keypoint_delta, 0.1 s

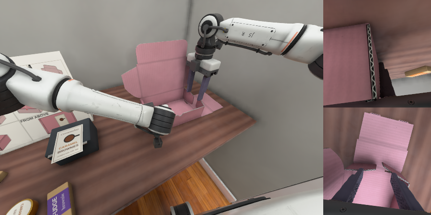R 157 302 424, 0 100 0, 48 0 -88, 67. L -83 368 363, -32 62 72, -91 0 -40, 9. Base. Head -13 43. Camera 387, 0 68 73, 100 0 0

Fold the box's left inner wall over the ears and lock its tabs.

R504493504478499493512500505 L491514497506490511489490503 B500500500
